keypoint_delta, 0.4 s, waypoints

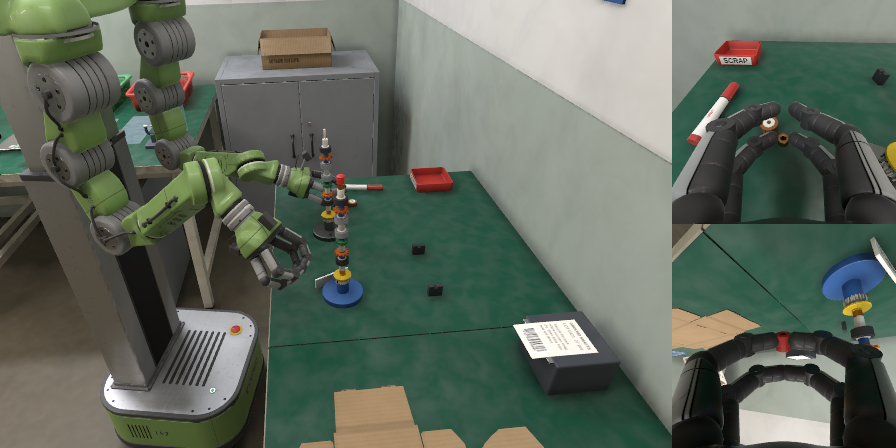R -79 553 663, 68 67 -29, 39 0 92, 7, tips 18 -11 130, 18 12 130, -18 5 129, -18 -5 130. L -5 623 1106, 92 38 5, 6 0 -100, 7, tips 18 12 147, 18 -12 146, -18 -13 147, -18 13 147. Base. Camera 678, -1 55 84, 100 2 0

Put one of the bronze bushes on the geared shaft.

R500500499503500507497500494t500515491i503474478m500476481r500524481 L497404488501499496501499505t500500500i500500500m500503500r500499500 B500499500
